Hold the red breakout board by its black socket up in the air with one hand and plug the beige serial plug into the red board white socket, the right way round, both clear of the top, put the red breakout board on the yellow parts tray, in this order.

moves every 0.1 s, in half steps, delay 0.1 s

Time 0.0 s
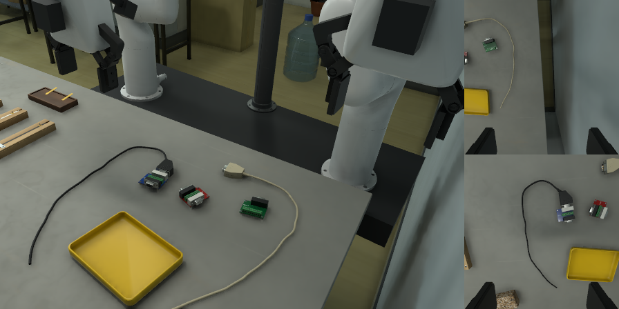C535 R446568395500600500583500445089e437499501 L540547336500600500583500445089e550501441

hold
R502500499500506500500 L499500503500502500500
R504500500498516501497 L496500509500504500497
R511500499498536501500 L492500520498510501500
R515500499497558504495 L486500530498516501497
R519500497497578504500 L482500540498520501500
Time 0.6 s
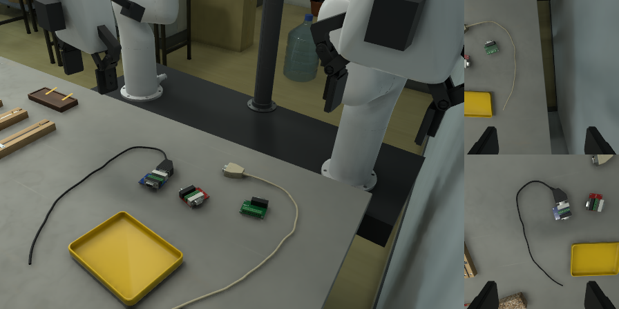C535 R447568395499600499572500431084e437499502 L539547339500600499580500441084e549502443

R523500497496592506497 L479500547499524503500
R524500499496600506500 L477498552497526504500
R529500499499604507497 L475500553497528504495
R524500499501604506500 L475500553499528503500
R526500498501604506497 L475500553499528503497
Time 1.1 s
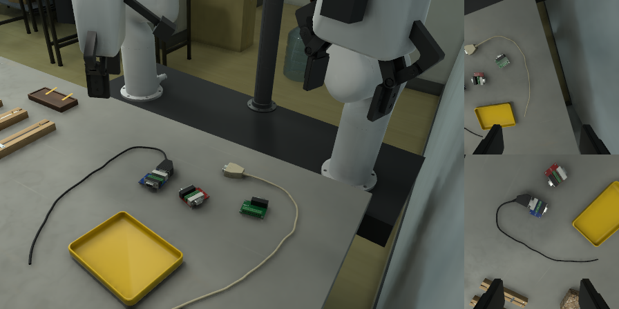C535 R453568395493600501497500400077e438500500 L533547351497600497565500424078e548506455

R526500498501604506500 L478500554499526503500
R527500500504602507497 L475500553499526503497
R526504498505604506500 L477508552499526503500
R529508499506604504497 L477516552499528503500
R529516499506602504500 L475530553499528503500
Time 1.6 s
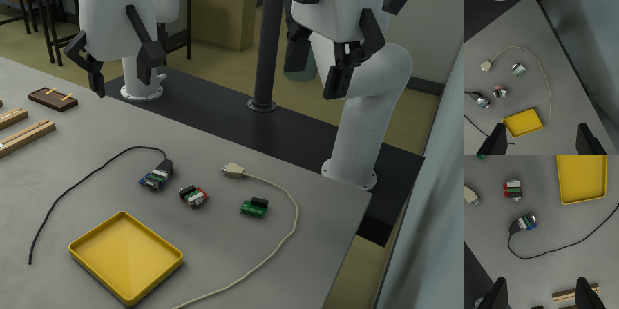C535 R460568394492599510419500442069e440502492 L527548365494600497546500411072e550510466

R526526498507602501497 L475546553499526503495e511530548
R530536501507602501500 L476560555499526503500e513536552
R526540498506604499497 L475570553499528503497
R529546499508604498500 L477574552500528504500
R528546497505604497497 L477574552500526504497
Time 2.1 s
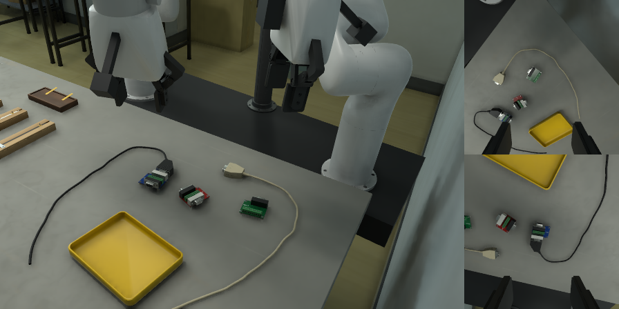C535 R467576394505598518404500528061e441505486 L521562378492600498523500403064e554518479

R528544497504604496500 L475572553500526504500
R529542496504602494497 L476572555499526503500
R527542495504604494500 L476572555500528504500
R528544497501604493497 L476572555500528504495e540530529
R527544495499604494500 L477574552500528504500
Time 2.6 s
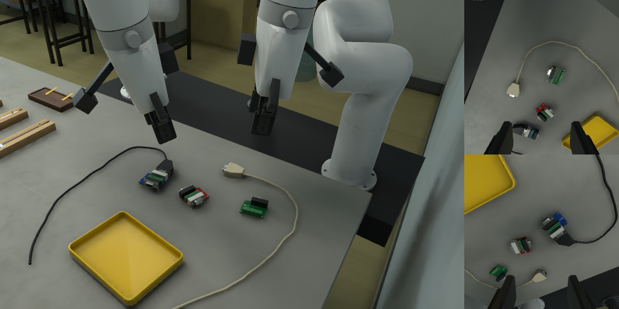C535 R474587393522597510464499593053e441504489 L515581392488599501499501400059e563526488

R528544497499602494497 L475574553500526504500
R526542494496602493500 L479574551500524504497
R525544496495600494500 L479572551500524504500
R523540497495588494500 L482564540500522504500
R519538497496572496500 L486556530501516502500e518500500
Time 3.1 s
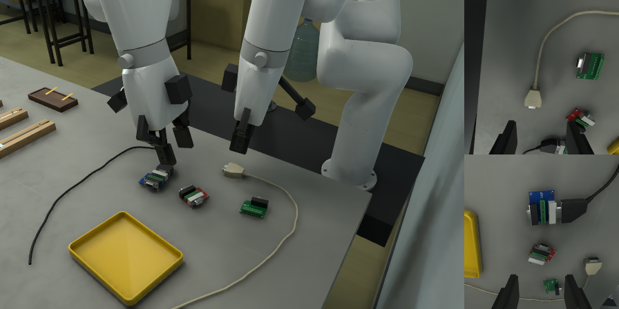C535 R481598391526595486550500587049e443501495 L509599405486599504476500403053e574530492

R510530497496550497500 L491540518499510503500
R506520499497526499500 L496524509
R504512500498512501500 L499512503
R500504500
hold
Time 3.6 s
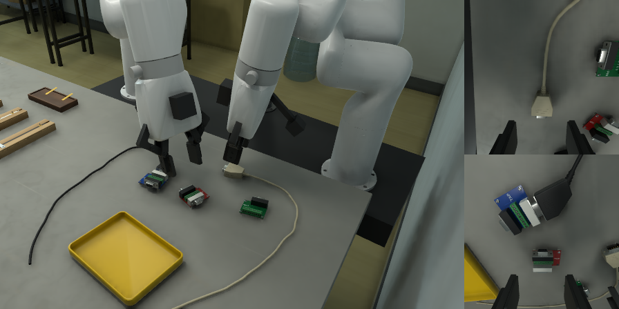C535 R483604391521595476575500567049e445501496 L507607408485599504470500404053e577530492

hold
R500502500
R500512500
R501526502
R501548502
R502560499
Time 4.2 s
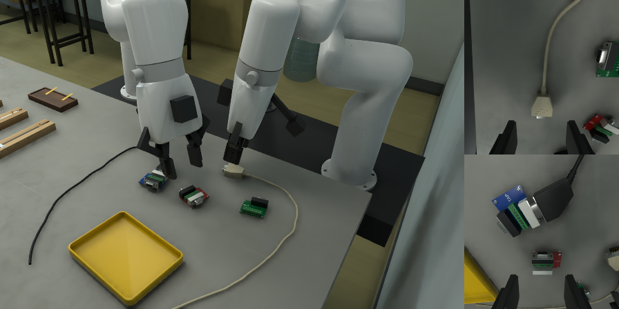C535 R483606391521595476574500567049e445502495 L508607408485599504471500404053e577530492

R500556500
R501538502500500500460
R500516500497500499460
R500508500500500500460
R498502501500500500464
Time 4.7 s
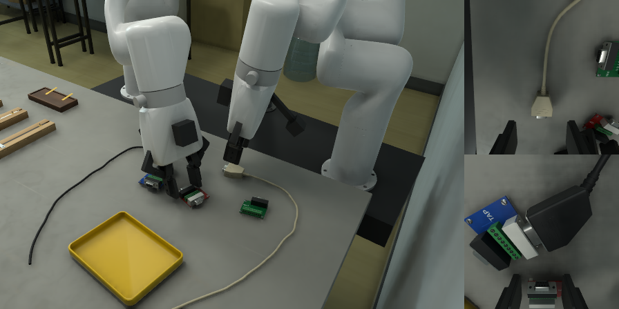C535 R484618391521595476574500567036e447505489 L507607408485599504471500404053e577530492

hold
hold
R500498500
R502488499
R501472497
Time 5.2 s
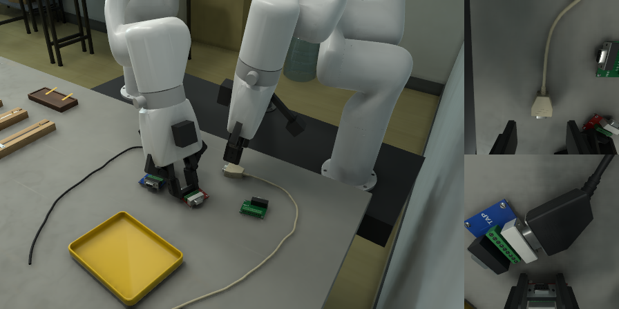C535 R483618392521595476574500567030e447505489 L507607408485599504471500404053e577530492

R499444498500498500500
R496422500500492500500
R486400503500476500500 L500498500
R474392506500458500500
R462396508502442499500
